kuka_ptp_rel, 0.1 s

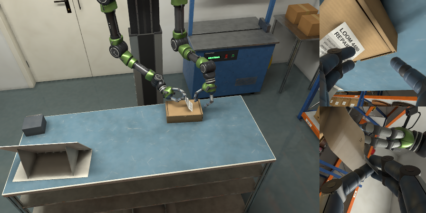R joints -53 -3 70 -90 -26 55, 451 188 958, 60 79 15, -61 32 72, 0, tips 0 -5 144, 12 3 146, -12 3 146. L joints 19 -3 100 5 -62 -145, 504 292 932, 15 -42 -89, 70 68 -21, 53, tips 0 35 145, 12 -34 146, -12 -35 147. Torso joints 778. Base. Camera 1662 -117 2055, -72 8 -69, 14 99 -3

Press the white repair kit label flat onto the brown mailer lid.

R: PTP_REL {A1 0.38, A2 -0.19, A3 -0.17, A4 -0.45, A5 0.33, A6 -0.20}
L: PTP_REL {A1 -0.60, A2 -0.20, A3 -0.10, A4 -0.38, A5 0.34, A6 0.65}
